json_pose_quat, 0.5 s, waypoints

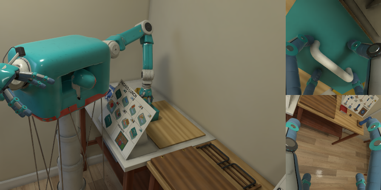R 317 -351 530, 57 52 -63, 65 -76 -5, 126, tips 0 -73 123, 72 0 123, 0 72 123, -72 0 123. L 161 492 96, -1 1 -100, -43 -90 0, 66, tips 0 40 124, 49 0 124, 0 -40 124, -52 0 124. Base. Camera 891 -693 879, -48 75 -46, 82 57 9
{"right": {"position": [0.317, -0.351, 0.530], "rotation": [0.167, -0.851, -0.302, -0.395], "gripper": 0.126, "thumb": [0.000, -0.073, 0.123], "index": [0.072, 0.000, 0.123], "middle": [0.000, 0.072, 0.123], "ring": [-0.072, 0.000, 0.123]}, "left": {"position": [0.161, 0.492, 0.096], "rotation": [0.004, -0.975, 0.220, 0.008], "gripper": 0.066, "thumb": [0.000, 0.040, 0.124], "index": [0.049, 0.000, 0.124], "middle": [0.000, -0.040, 0.124], "ring": [-0.052, 0.000, 0.124]}, "base": [0.000, 0.000, 0.000]}

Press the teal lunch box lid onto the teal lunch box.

{"right": {"position": [0.316, -0.352, 0.530]}, "left": {"position": [0.161, 0.493, 0.099], "rotation": [0.006, -0.975, 0.220, 0.009], "gripper": 0.079, "thumb": [0.000, 0.050, 0.125], "index": [0.046, 0.000, 0.125], "middle": [0.000, -0.050, 0.125], "ring": [-0.050, 0.000, 0.126]}}
